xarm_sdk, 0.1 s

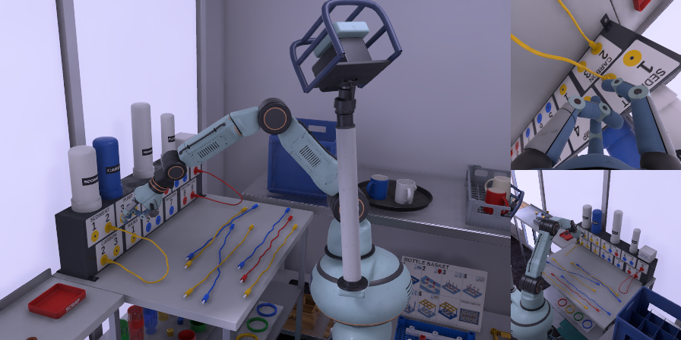R 640 253 175, 60 14 -79, 76 21 61, 29, tips 0 29 102, 16 9 146, -17 9 146. Base. Camera -283 1545 889, 33 -88 -33, -93 -36 2
arm.set_servo_cartesian([640.0, 253.5, 175.4, 142.1, 1.0, 104.6])
arm.set_gripper_position(171)
arm.move_thumb(0.0, 28.7, 102.2)
arm.move_index(16.3, 9.1, 146.2)
arm.move_middle(-17.0, 9.4, 146.4)
base.move(0.0, 0.0, 0.0)

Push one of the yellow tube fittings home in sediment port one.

arm.set_servo_cartesian([614.2, 241.7, 172.1, 144.5, -0.4, 115.6])
arm.set_gripper_position(170)
arm.move_index(16.2, 9.1, 146.3)
arm.move_middle(-16.9, 9.4, 146.4)
base.move(0.2, 0.0, 0.0)
